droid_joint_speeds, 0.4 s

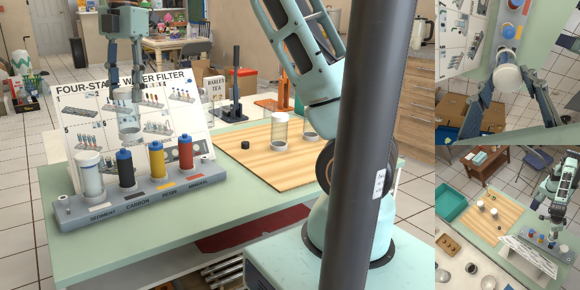R joints -33 25 -17 70 15 88 -108, 503 230 280, -9 12 -99, -83 -56 0, 54. Torso joints 346. Base. Camera -299 415 483, 81 -43 -39, -47 -88 -2

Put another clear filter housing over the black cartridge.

[0.00, 0.14, 0.10, -0.11, -0.02, 0.01, -0.27, 0.67, 0.000, 0.000, 0.000, 0.000]
